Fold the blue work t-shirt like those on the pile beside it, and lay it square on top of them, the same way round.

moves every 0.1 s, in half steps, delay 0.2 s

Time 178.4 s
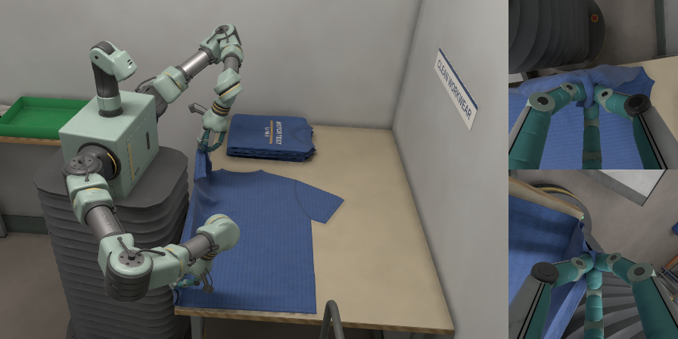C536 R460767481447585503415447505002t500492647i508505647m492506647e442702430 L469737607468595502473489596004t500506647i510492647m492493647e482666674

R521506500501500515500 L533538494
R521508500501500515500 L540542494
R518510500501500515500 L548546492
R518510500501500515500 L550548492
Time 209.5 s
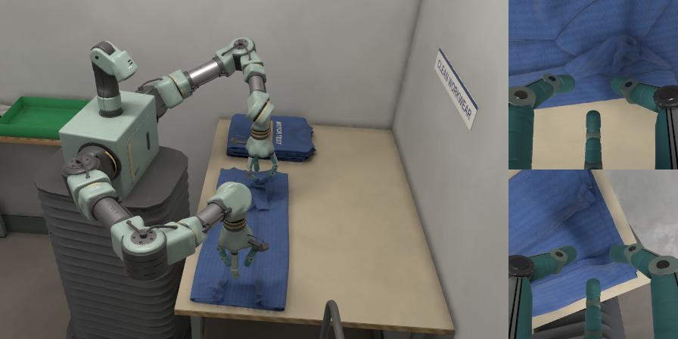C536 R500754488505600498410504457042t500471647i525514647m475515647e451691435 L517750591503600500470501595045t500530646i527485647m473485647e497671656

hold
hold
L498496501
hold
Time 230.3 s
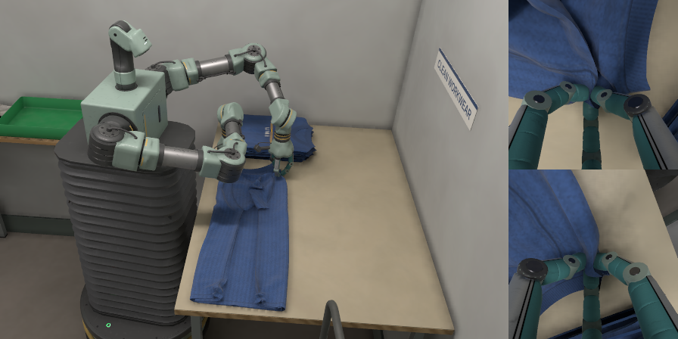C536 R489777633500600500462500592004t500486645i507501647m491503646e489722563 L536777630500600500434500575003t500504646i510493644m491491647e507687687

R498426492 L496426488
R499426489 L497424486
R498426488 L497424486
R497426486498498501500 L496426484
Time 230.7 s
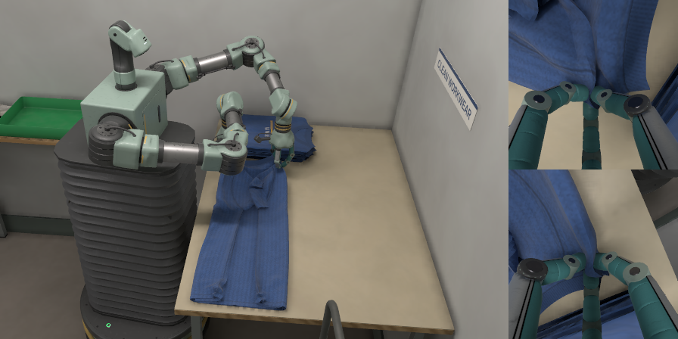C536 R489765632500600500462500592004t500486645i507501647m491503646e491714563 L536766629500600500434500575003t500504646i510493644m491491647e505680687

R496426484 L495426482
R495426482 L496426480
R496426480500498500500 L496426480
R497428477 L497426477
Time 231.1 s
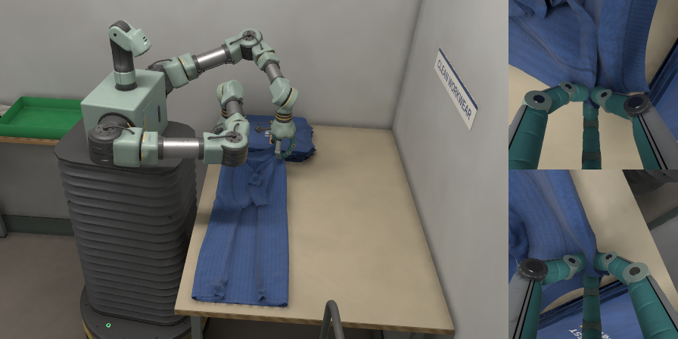C536 R489754630500600499461501592004t500486645i507501647m491503646e492706562 L536754627500600500434500575003t500504646i510493644m491491647e504673685

R496428475 L496428475
R497428472500498500500 L497428472
R494430472 L497430472
R496432471 L495432473
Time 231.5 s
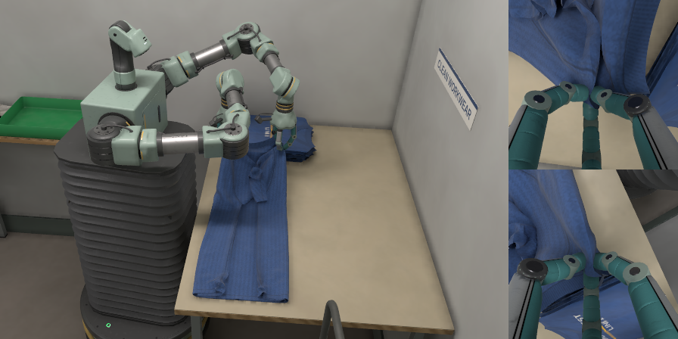C536 R489742627500600499460501592004t500486645i507501647m491503646e492697559 L536742624500600500434500575003t500504646i510493644m491491647e502666683

R495440473500498500500e498466479 L495440473
R497448477 L494448476
R495460482 L496460480
R497470486 L497468486
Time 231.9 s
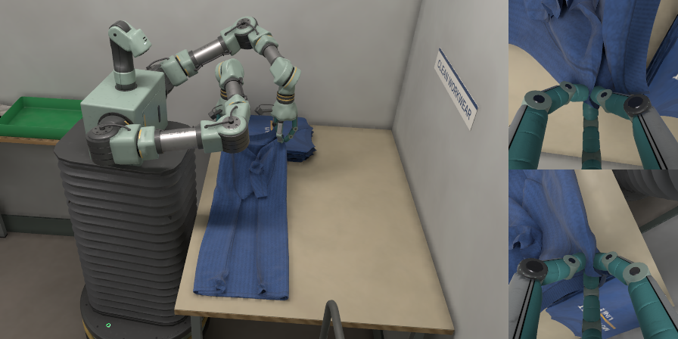C536 R489732622500600499459501591004t500486645i507501647m491503646e492689555 L535732619500600501434500575003t500504646i510493644m491491647e500660679

R497480490
hold
hold
L496496497
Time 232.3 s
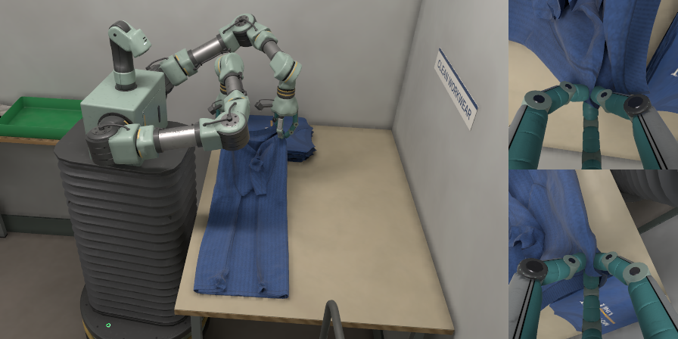C536 R488726620500600500459500591004t500486645i507501647m491503646e492686553 L535726617500600500434500575003t500504646i510493644m491491647e499657676

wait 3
L497496499
R497490499e501494497 L497488499e502492495
R497474499e501480497 L497474499e502476495
R497456499e501460497 L497454499e502458495
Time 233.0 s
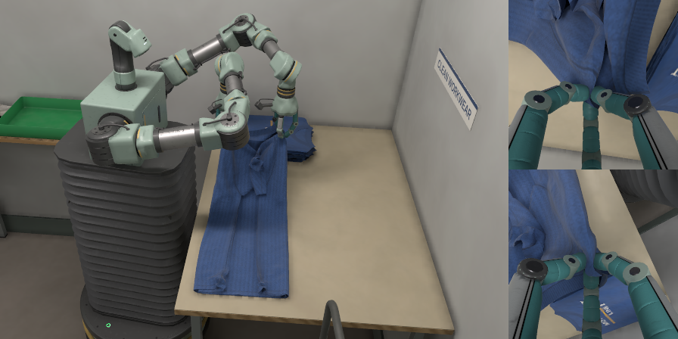C536 R488726620500600499459501591004t500486645i507501647m491503646e492686553 L535726617500600500434500575003t500504646i510493644m491491647e499657676

R496438497e499444498 L497438499e502446495
R496430497e499434498 L496428497e500442496
R496432497e499438498 L497434499e502444495
R497438499e499442498 L496438497e503448496
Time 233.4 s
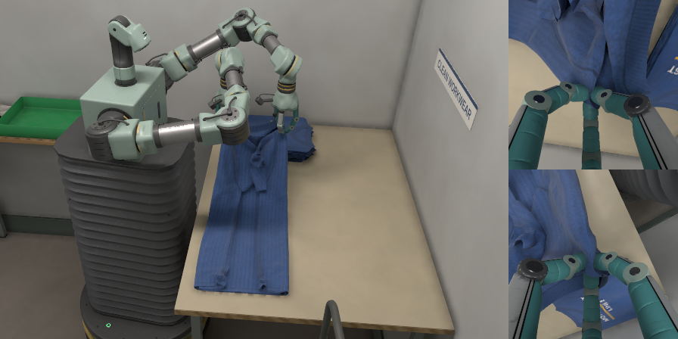C536 R488720620500600499459501591004t500486645i507501647m491503646e492680553 L535720617500600500434500575003t500504646i510493644m491491647e499651676

R497442499e501446497 L497444499e504450495
R497442499e501446497 L497442499e505450497
R497444499e501448497 L497444499e505450497
R496454497e503456496 L496454497e508454498
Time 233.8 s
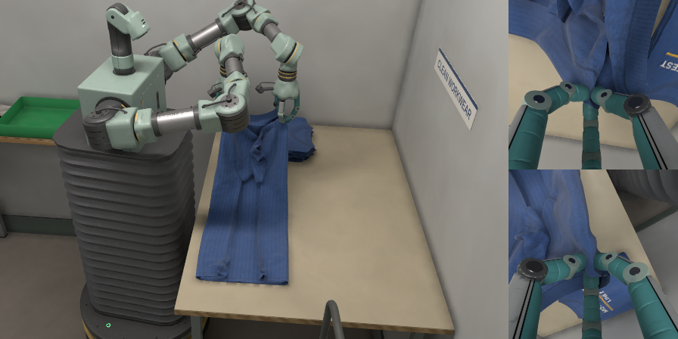C536 R488710620500600499459501591004t500486645i507501647m491503646e491670553 L535710617500600500434500575003t500504646i510493644m491491647e498641676

R496472497 L496470497
hold
hold
hold
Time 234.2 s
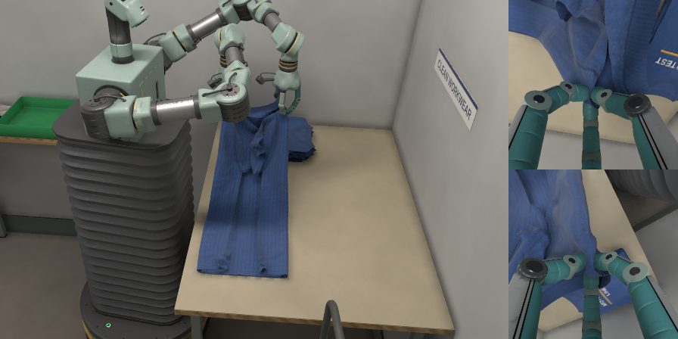C536 R488702620500600499459501591004t500486645i507501647m491503646e492662553 L535702617500600500434500575003t500504646i510493644m491491647e499633676

hold
hold
hold
hold
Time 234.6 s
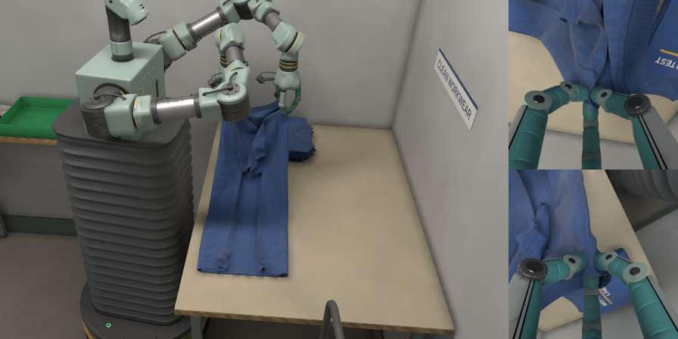C536 R489703620500600499459501591004t500486645i507501647m491503646e492662553 L535703617500600501434500575003t500504646i510493644m491491647e499632676

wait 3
R496496493 L496498493
R495496487500498500500 L494498485
R494496476 L493496474
R493496465 L493496465500502500500
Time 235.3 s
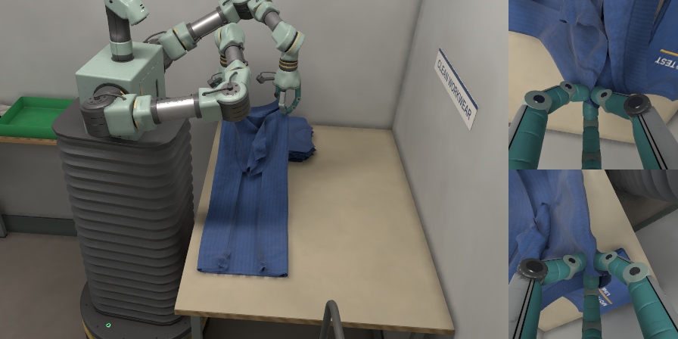C536 R488702620500600499459501591004t500486645i507501647m491503646e492662553 L535702616500600500434500575003t500504646i510493644m491491647e499632676

R492498455500498500500 L494496455500504500500
R491498446500496500500 L492498447
R490498439 L492496438499506498500
R490496435500496500500 L490496435
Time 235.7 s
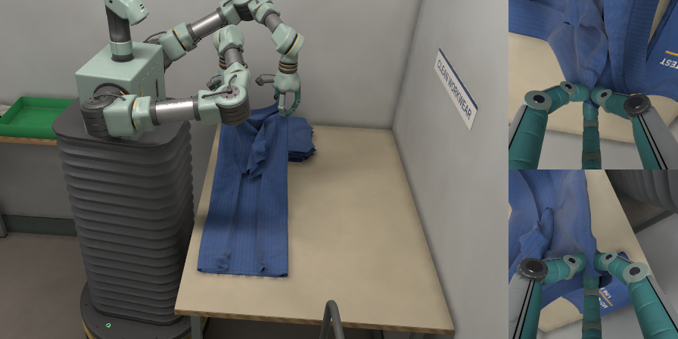C536 R488702614500600499458501591004t500486645i507501647m491503646e492662549 L535702611500600501435500576003t500504646i510493644m491491647e500632672

R490496430500496500500 L490496430499506498500
R490496430500494500500 L490498430500506500500
R490498430 L490498430500506500500
R491498432500494500500 L489498433500506500500
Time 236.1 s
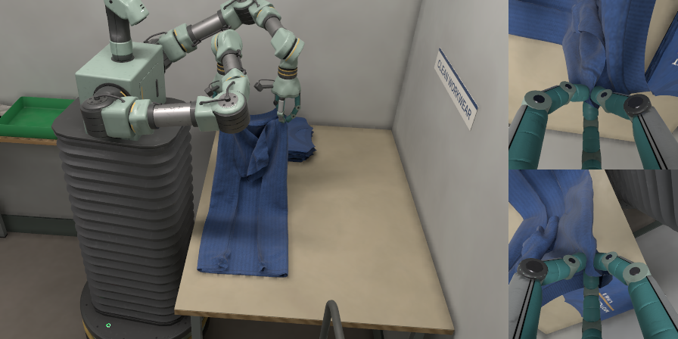C536 R487702604500600500456500590004t500486645i507501647m491503646e491663539 L534702601501600500437500578003t500504646i510493644m491491647e501632664

R491498432 L490498435499506498500
R490500435500494500500 L490500435499506498500
R491506437 L491506437498506501500
R490514439500494500500 L489514438498506501500
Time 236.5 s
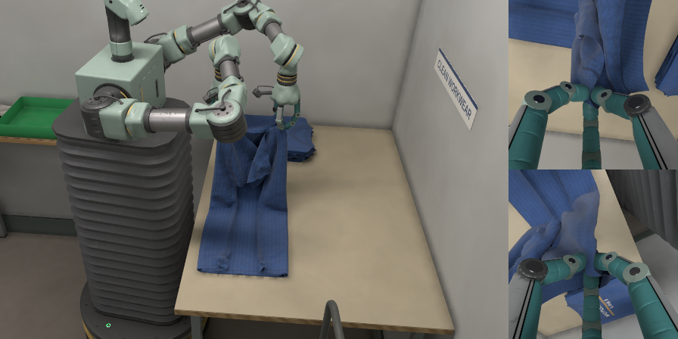C536 R486702593500600500453500588004t500486645i507501647m491503646e489663528 L533703590500600500440500580003t500504646i510493644m491491647e502633654

R490526439500494500500 L490526439500506500500
R491536441500494500500 L491534441499506498500
R491542441498494501500 L492540443499506498500
R493542445498494501500 L493542445499506498500
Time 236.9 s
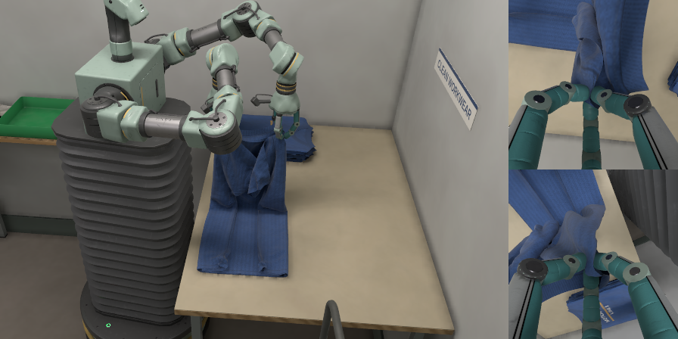C536 R485705583500600500450500587004t500486645i507501647m490502646e486665517 L532706579500600500442500582003t500504646i510493644m491491647e502636644

R494542446 L492542447500506500500
R493542449500496500500e472540443 L495542448e498538440
R493542449500496500500 L494542451500504500500e498542442
R494542451500496500500 L494542451500506500500e500550445
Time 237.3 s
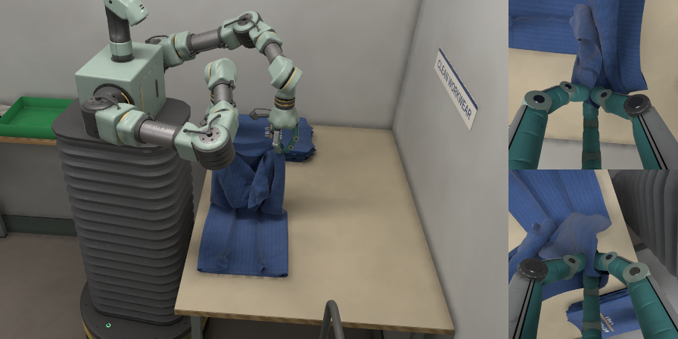C536 R484713573500600500448500585004t500486645i507501647m490502646e482670507 L531713570500600500445500584003t500504646i510493644m492491647e503641636

R494540455500496500500 L494540455e504558452
R494538460 L494538460499504498500e503556460
R496534468 L496534468499504498500e501548463
R496530475500498500500 L496528475
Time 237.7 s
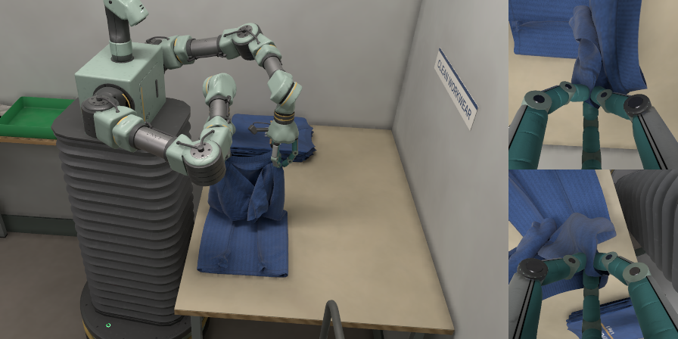C536 R483720565500600500446500584004t500486645i506501647m490502646e477676499 L530720562500600500447500585003t500504646i510493644m492491647e503648627

R497522481 L497522481
R497516486 L496516488
L496508493
hold
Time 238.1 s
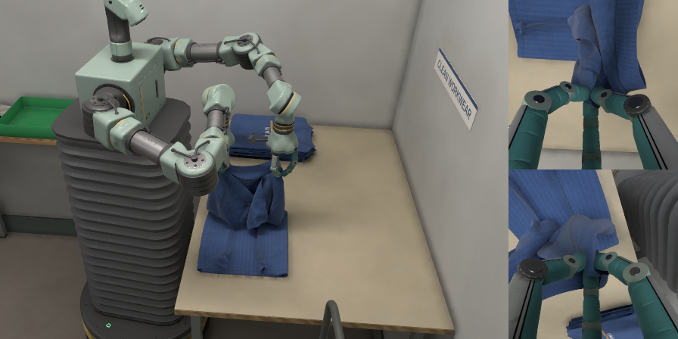C536 R483725560500600501445499584004t500486645i506501647m490502646e473680493 L530725557501600500449500586003t500504646i510493644m492491647e503654622

hold
hold
hold
R496498502
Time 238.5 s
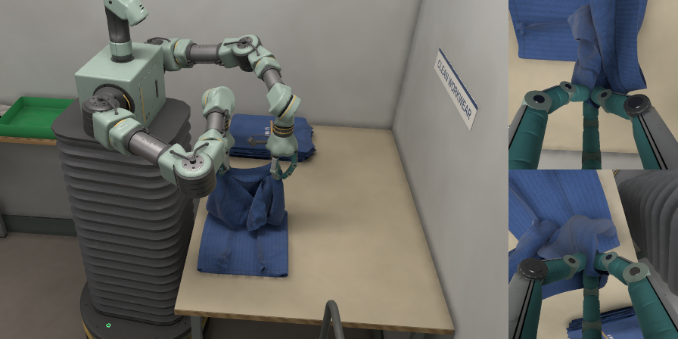C536 R483726559500600501445499583004t500486645i506501647m490502646e472681492 L530726556501600500449500586003t500504646i510493644m492491647e503655621

L498498505
L498498508
hold
hold
hold
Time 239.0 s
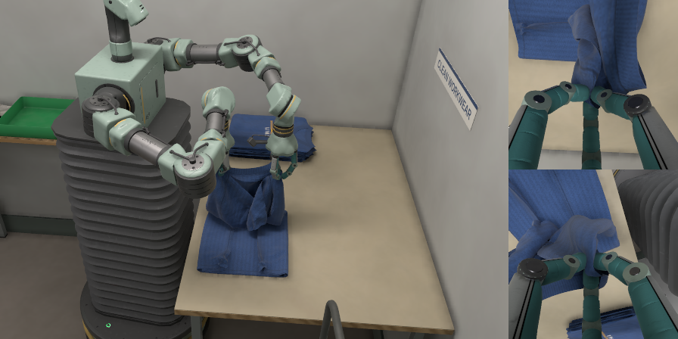C536 R483726559500600501445499583004t500486645i506501647m490502646e472681492 L530726557501600500449500586003t500504646i510493644m492491647e503655621

hold
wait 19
R498496505 L498496505
R500496509500498500500 L498496510 B500499498
R501496515 L500496516 B501497497
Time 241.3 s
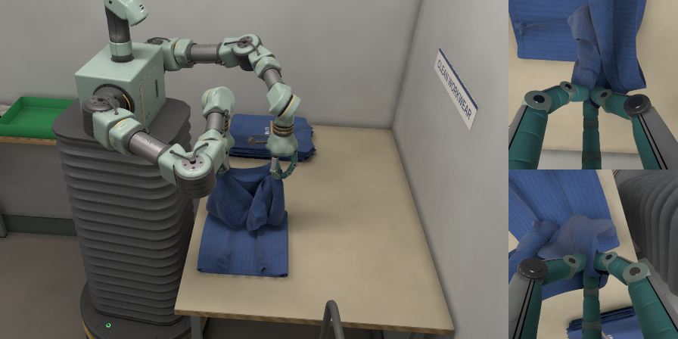C536 R483726559500600501445499583004t500486645i506501647m490502646e472681492 L530726557501600500449500586003t500504646i510493644m492491647e503655622

R501498520499496498500 L501496522500498500500 B501495495
R502498524 L502498529 B502494494
R502498529500496500500 L504498537500496500500 B502493492
R503498535500496500500 L504498546500496500500 B503491490
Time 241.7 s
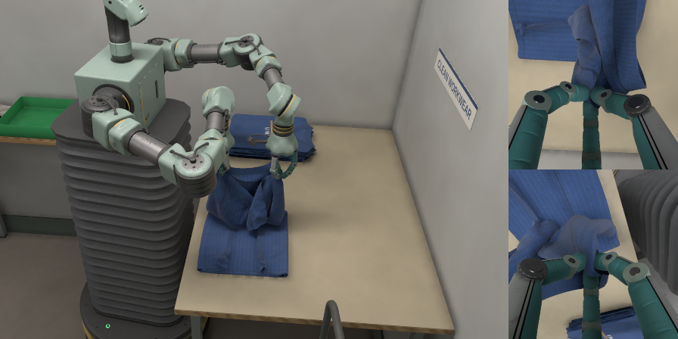C536 R483726559500600500445500583004t500486645i506501647m490502646e472681492 L530726557501600500449500586003t500504646i510493644m492491647e504654621

R504498541500494500500 L505498552500494500500 B502490489
R505498547500494500500 L503496557500494500500 B503489488
R505496552500494500500 L503496562500494500500 B503488487
R505496556500492500500 L504496568500494500500 B504487486
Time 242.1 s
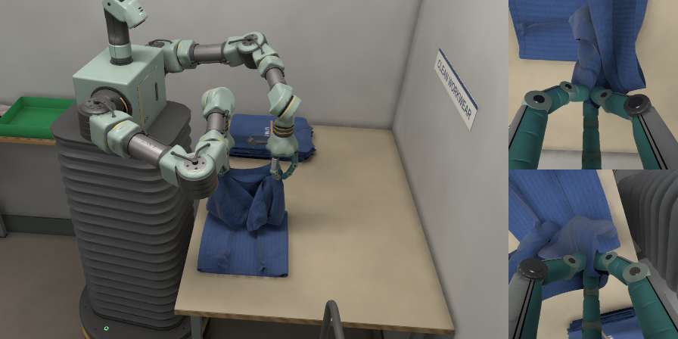C536 R483726559500600500445500583004t500486645i506501647m490502646e473681491 L530726556501600500449500586003t500504646i510493644m492491647e506653621

R506498558500492500500 L508498570500492500500 B503486485
R506498562500492500500 L508498575500492500500 B504485484
R505498565500492500500 L507496580501490502500e512488569 B504485483
R506496567500492500500 L506496583501490502500e509486572 B504484482
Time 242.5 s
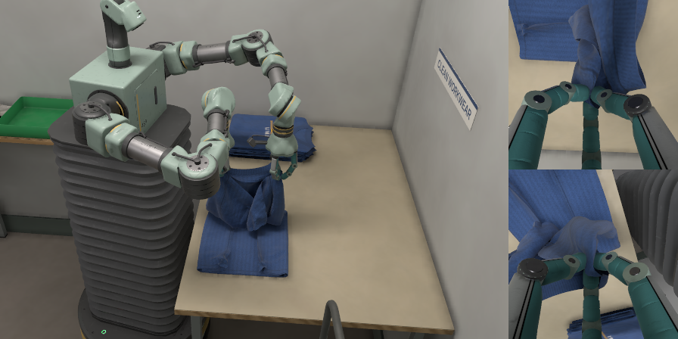C536 R483726558500600500445500583004t500486645i506501647m490502646e475680491 L530726556501600500449500586003t500504646i510493644m492491647e510651622

R508498570500490500500 L508498587500490500500 B504484482
R506498571501490497500 L508498587500492500500 B504483482
R507498573501490497500 L508498587500492500500 B505483481
R507498573502490499500 L510498590500490500500 B505483481
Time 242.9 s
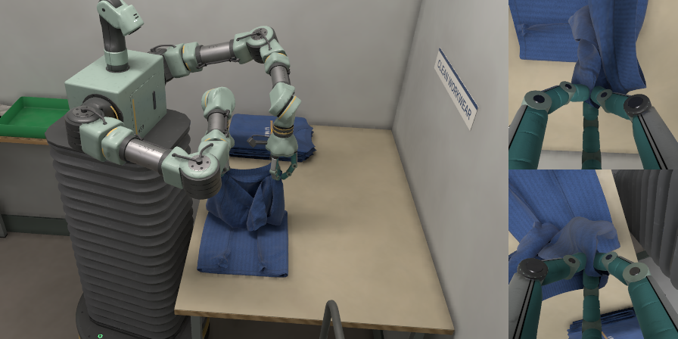C536 R483726558500600500445500584004t500486645i506501647m490502646e475680490 L530726556501600500449500586003t500504646i510493644m492491647e513648622

R509496572500490500500 L509496588500490500500 B505483481
R509498572500490500500 L509496588500490500500 B504483481
R506496571500490500500 L508496587500490500500 B504483481
R505498570500490500500 L507496585502490499500 B504483482
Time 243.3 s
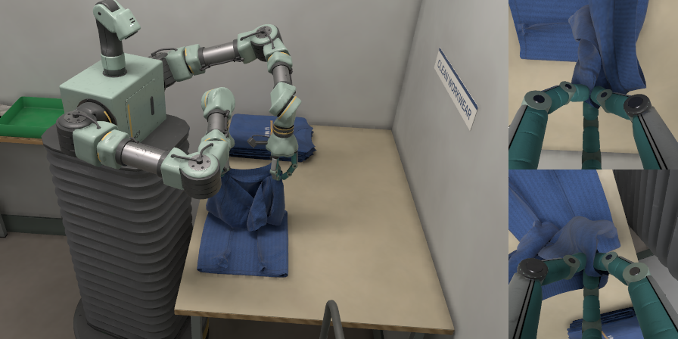C536 R483726558500600500445500584004t500486645i506501647m490502646e475680490 L530726556500600500449501586003t500504646i510493644m492491647e516647622

R506496567500490500500 L506498583503490501500 B504484483
R507498564502492499500 L507498580501492502500 B504484483
R506498562502492499500 L507498578500492500500 B504485483
R506498558502492499500 L507498573500492500500 B504486484
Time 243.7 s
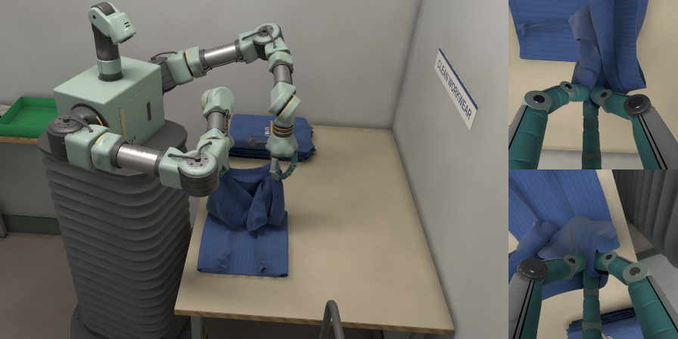C536 R483726559500600500445500583004t500486645i506501647m490502646e474679491 L530726556500600500449500586003t500504646i510493644m492491647e518646622

R504498554500492500500 L506496567502492499500 B503487486
R505496552500492500500 L504496563500494500500 B503488487
R503496548e511506546 L503496557500494500500 B503489488
R502496542499494498500e510502540 L502496551500494500500 B503490489
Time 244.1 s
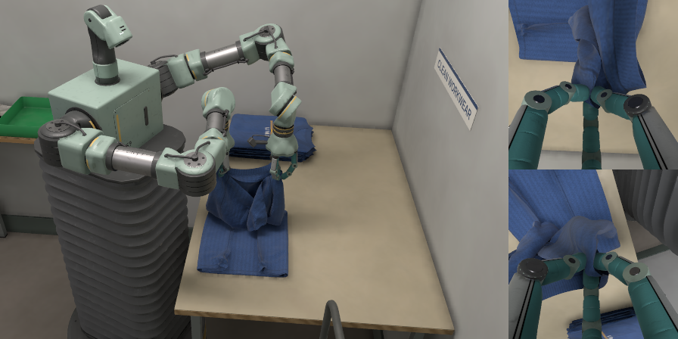C536 R483726559500600500445500583004t500486645i506501647m490502646e472678490 L530726556500600500449500586003t500504646i510493644m492491647e518646623

R504498537 L504498546 B502491491
R503500530499496498500 L502498538502496499500 B502493492
R501496527500496500500 L501496531 B502494493
R501496522 L500496525500498500500 B501496495
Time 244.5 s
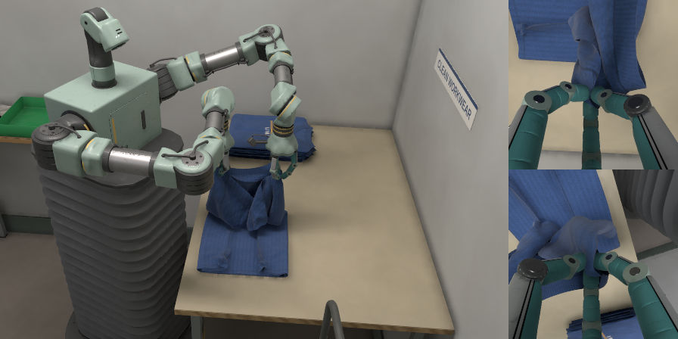C536 R483726559500600500445500583004t500486645i506501647m490502646e471678491 L530726557500600500449500586003t500504646i510493644m492491647e518647623

R499498514 L499498519500498500500 B501497497
R498498508 L498496513
hold
hold
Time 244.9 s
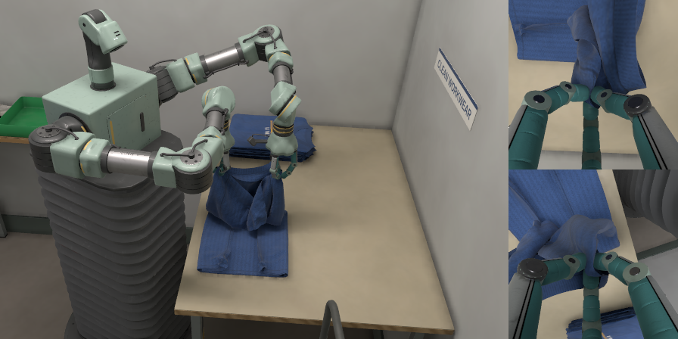C536 R483726560500600500444500583004t500486645i506501647m490502646e470678492 L530726557500600500449500586003t500504646i510493644m492491647e517647624

hold
hold
hold
hold
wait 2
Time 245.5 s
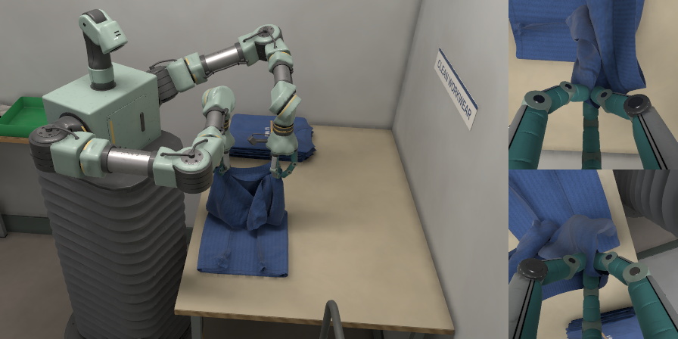C536 R483726560500600500444500583004t500486645i506501647m490502646e470678492 L530726558500600500449500586003t500504646i510493644m492491647e517647624

hold
R495502496 L495502496
R495506491502500499500 L495506491502500499500
R495514482504500500500 L496512484504500500500
R497520477506500499500 L496518475506500499500
R495526469509500500500 L495526469509500500500
R495532462511500499500 L494534463511500499500
